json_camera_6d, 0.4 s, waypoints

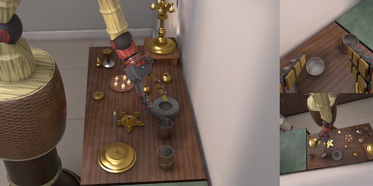R 68 38 1474, 50 85 16, -61 47 -63, 86. Camera 1980, 1 -75 -66
{"arm": {"position": [0.068, 0.038, 1.474], "rotation": [0.617, -0.217, -0.757, -0.610, 0.475, -0.634], "gripper": 0.086}}

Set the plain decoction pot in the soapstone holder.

{"arm": {"position": [0.093, 0.082, 1.533], "rotation": [0.696, -0.093, -0.712, -0.568, 0.536, -0.624], "gripper": 0.086}}
